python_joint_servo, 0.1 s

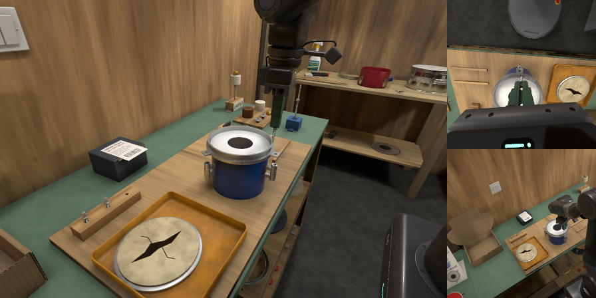R joints 2 21 101 0 58 -15, 446 -75 1028, 0 0 -100, -23 97 0, 5. Torso joints 482. Base. Camera 269 395 1230, 48 -72 -49, -82 -57 2
arm.servo_j([0.028, 0.363, 1.758, 0.005, 1.017, -0.262])
arm.gripper.move(0.005)
torso.move(0.482)
base.move(0.000, 0.000, 0.000)

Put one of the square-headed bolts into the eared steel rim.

arm.servo_j([0.046, 0.376, 1.796, -0.003, 0.974, -0.284])
arm.gripper.move(0.000)
